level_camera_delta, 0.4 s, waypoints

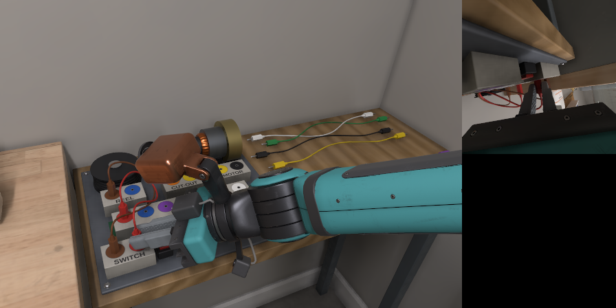R -116 417 372, -90 42 9, -10 0 -100, 12. Camera 461, 3 57 82, 100 -5 0

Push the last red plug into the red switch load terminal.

R500499500500500500512
